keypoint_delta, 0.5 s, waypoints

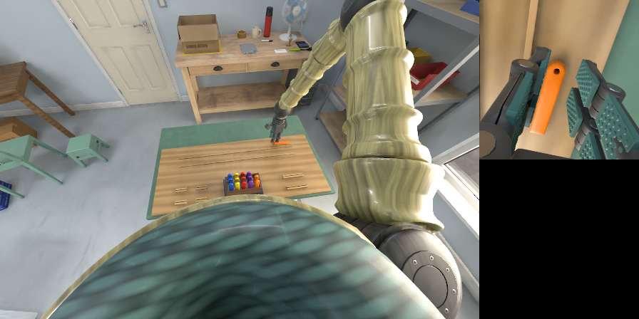R 224 780 683, 0 100 1, -7 -1 100, 28. Base. Head -15 57. Camera 855, 0 83 55, 100 0 0

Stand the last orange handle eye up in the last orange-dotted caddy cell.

R500546501500499498500500498 B500500500
